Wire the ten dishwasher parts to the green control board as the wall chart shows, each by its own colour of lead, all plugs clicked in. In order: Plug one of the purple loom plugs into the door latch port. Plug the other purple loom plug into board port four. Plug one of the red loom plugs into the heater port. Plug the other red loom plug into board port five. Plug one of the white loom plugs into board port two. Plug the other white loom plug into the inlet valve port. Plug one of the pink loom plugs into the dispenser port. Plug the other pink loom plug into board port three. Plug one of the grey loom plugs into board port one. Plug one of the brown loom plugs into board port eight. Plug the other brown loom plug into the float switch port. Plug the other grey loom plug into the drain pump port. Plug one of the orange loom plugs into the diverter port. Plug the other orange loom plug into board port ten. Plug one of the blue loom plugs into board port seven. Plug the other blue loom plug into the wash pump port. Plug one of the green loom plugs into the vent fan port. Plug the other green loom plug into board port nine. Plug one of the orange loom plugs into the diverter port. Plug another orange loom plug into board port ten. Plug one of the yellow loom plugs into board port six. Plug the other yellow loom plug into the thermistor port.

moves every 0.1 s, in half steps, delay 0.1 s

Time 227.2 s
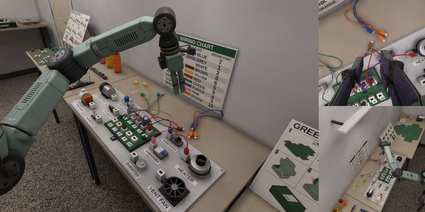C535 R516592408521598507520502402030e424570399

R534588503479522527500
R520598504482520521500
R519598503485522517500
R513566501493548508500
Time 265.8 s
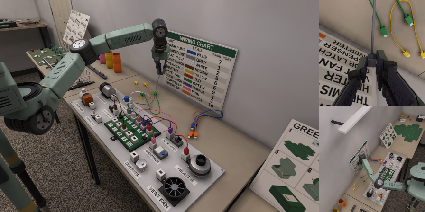C535 R500610493507596528403500525015e410576460

R489504509483458504500
R488504511480454501500
R486504509477448499500
R485504508473438497500
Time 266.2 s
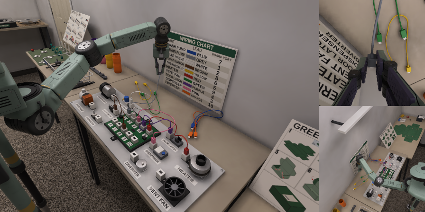C535 R498611495499599516400500495015e416576458

R483504507467428492500e518508495
R486502504468428488500e497506503
R485500502471430485500
R487500499473434482500
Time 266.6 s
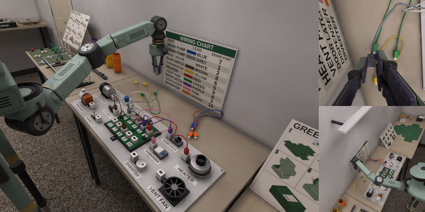C535 R494611496505600492418499442015e417579458

R490502499476438479500
R490502496479438476500
R490500494483440474500
R490498494484440473500
